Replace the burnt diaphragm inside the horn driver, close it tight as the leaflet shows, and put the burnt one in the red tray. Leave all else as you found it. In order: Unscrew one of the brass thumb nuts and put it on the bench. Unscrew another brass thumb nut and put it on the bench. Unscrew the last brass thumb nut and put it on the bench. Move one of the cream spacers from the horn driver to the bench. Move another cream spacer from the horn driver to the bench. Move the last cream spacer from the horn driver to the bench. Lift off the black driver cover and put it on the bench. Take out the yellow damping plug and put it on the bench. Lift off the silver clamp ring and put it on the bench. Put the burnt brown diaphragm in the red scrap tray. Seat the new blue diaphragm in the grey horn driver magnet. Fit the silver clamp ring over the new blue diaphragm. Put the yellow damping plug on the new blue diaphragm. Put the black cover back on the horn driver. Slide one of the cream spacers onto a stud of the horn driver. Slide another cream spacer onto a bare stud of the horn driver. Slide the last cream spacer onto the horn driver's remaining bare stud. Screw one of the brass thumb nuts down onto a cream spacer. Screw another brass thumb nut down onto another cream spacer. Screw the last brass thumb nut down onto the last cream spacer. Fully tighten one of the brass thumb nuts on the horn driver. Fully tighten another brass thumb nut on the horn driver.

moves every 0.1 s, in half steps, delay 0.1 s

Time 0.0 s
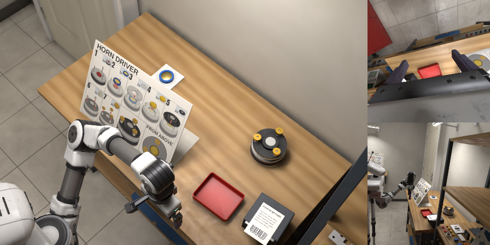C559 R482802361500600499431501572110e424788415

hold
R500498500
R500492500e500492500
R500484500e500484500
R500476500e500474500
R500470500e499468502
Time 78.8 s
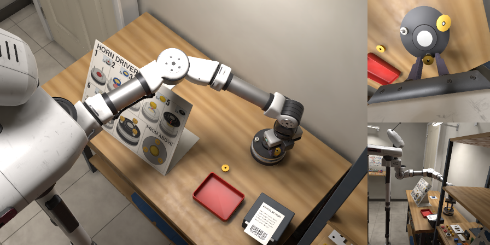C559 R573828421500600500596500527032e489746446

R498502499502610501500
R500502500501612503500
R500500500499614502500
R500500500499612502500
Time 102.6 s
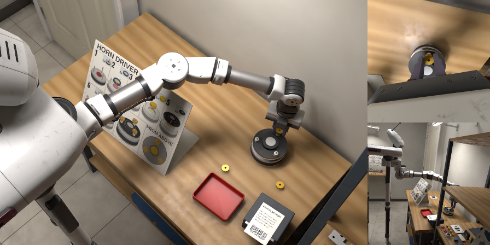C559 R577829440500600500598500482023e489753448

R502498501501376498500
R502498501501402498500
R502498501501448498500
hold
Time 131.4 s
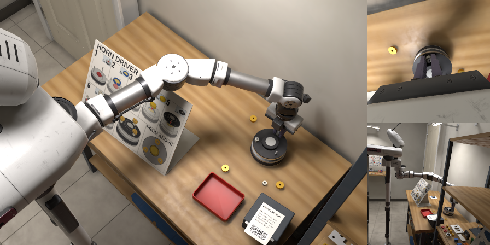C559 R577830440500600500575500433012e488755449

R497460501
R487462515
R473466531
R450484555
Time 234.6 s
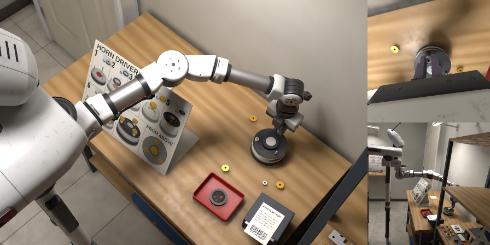C559 R577828440500600500574500433012e489751448

R500504500
R500506500
R500506500498500499500
R500506500
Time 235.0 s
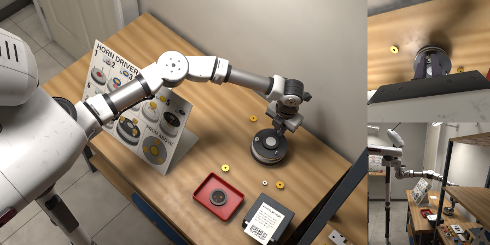C559 R577829440500600500574500433012e489752448

R500504500
R500506500
R500506500
R500506500
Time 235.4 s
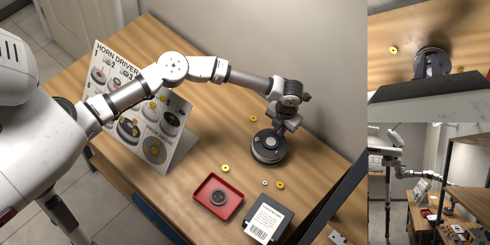C559 R577830440501600499574499433012e489752448

R500504500
R500504500
R500506500
R500506500
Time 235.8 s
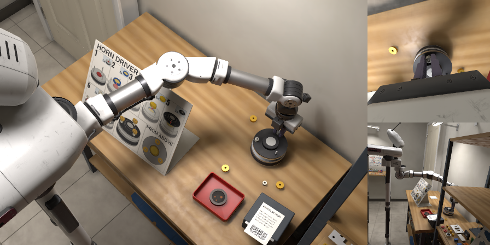C559 R577831440501600499574499433012e489753448

R500506500
R500504500
R500504500
R500504500
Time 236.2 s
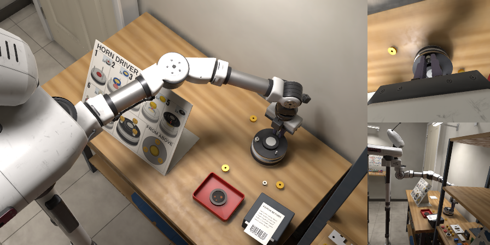C559 R577832440501600499574499433012e489753448

R500506500
R500506500
R500506500
R500508500
hold
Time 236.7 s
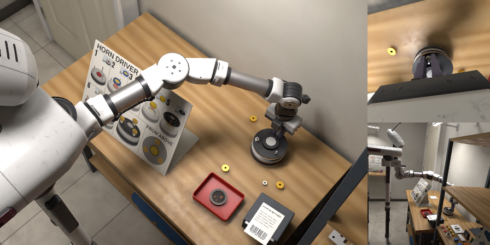C559 R577833440501600499574499433012e489754448

hold
hold
R500506500
hold
R500502500
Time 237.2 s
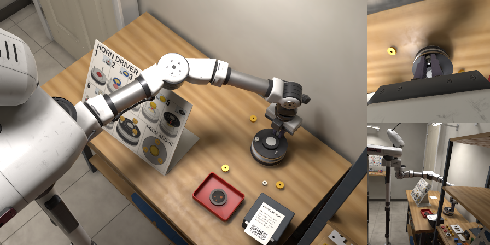C559 R577833440501600499574499433012e489754448

hold
hold
hold
hold
R502502501500500500512
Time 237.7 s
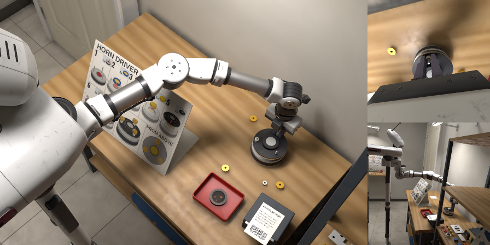C559 R577833440501600499574499433012e489754448

hold
R500502500
hold
hold
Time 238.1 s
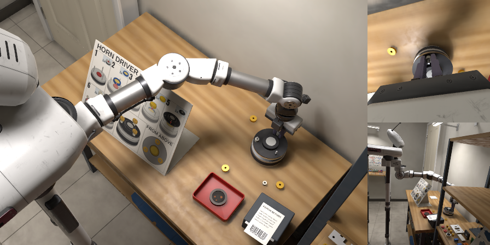C559 R577833440501600499574499433019e489754448

hold
hold
R500488500
R500472500502500501500
R499448496
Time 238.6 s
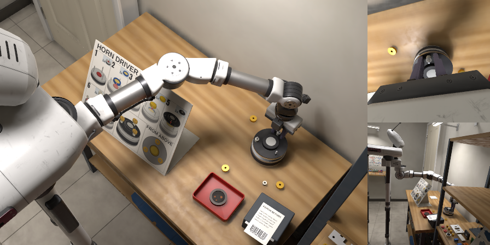C559 R577831440500600500574500433024e489752448

R496432488500498500500
R490430467500492500500
R479444441500486500500
R473468415500480500500
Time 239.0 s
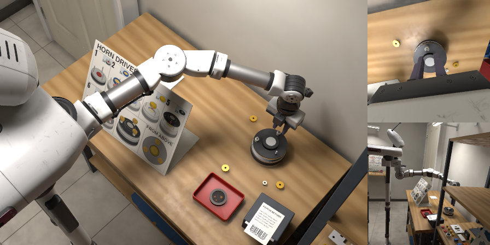C559 R575818434501600500577500437024e487744448

R468490405500474500500
R467514403499470502500
R468532405497468501500
R471550415498468499500
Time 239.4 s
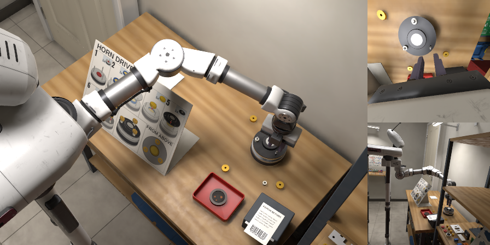C559 R569818417500600501587500451024e486739448

R476566427500468500500
R481582443500470500500
R486590458500474500500
R490580478498480499500
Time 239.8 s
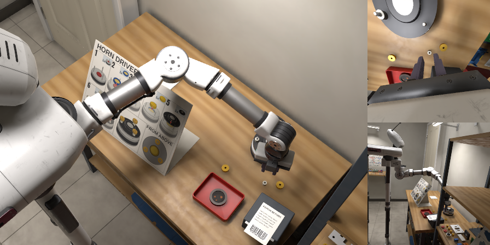C559 R564834402500600501596500473024e490744443

R497560491498486499500
R501534498
hold
hold
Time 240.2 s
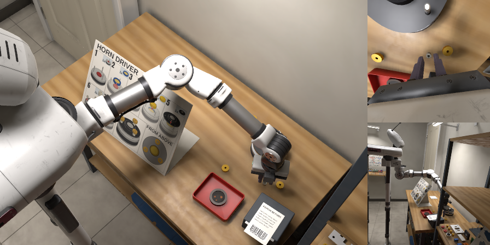C559 R564843401500600500598500479024e492748442

hold
hold
R500512500
R498526499502500501500
R498532499
